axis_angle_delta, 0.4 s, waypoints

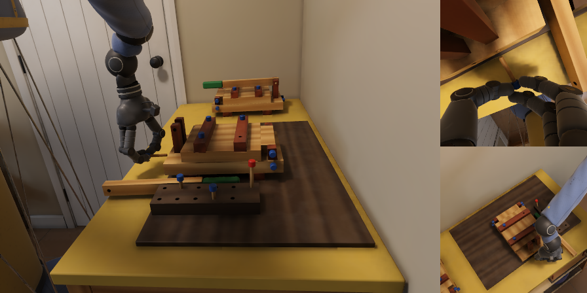R 503 -200 48, 7 -1 -100, -70 -72 -4, 0, tips 0 -10 158, 15 18 160, -15 1 158. Base. Camera 605 -980 394, 12 91 -40, 98 -17 -8

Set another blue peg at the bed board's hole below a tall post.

position: 0.5 -0.2 0.6; rotation: -0.11 -0.33 -0.94 2.0; gripper: 0.0; thumb: 0.0 0.8 -0.5; index: 0.0 -1.3 -0.6; middle: 0.0 -0.4 -0.3
base: 0.0 0.0 0.0
